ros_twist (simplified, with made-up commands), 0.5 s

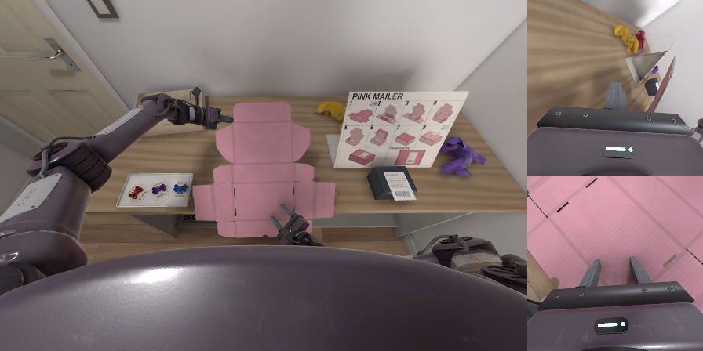R 351 -58 858, 79 47 -39, 61 -59 53, 52. L 682 119 1022, 30 -84 -44, -49 -54 69, 0. Base. Head 0 60. Camera 120 1 1552, 50 0 -87, 0 -100 0

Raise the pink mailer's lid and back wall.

right_twist: {linear: {x: 0.004, y: 0.000, z: 0.004}, angular: {x: -0.01, y: 0.46, z: 0.01}}
right_gripper: {position: 0.052}
left_twist: {linear: {x: -0.037, y: -0.019, z: 0.079}, angular: {x: 0.01, y: 0.07, z: -0.02}}
left_gripper: {position: 0.000}
cmd_vel: {linear: {x: 0.000, y: 0.000}, angular: {z: 0.000}}
head: {pan: 0.00, tilt: 0.00}
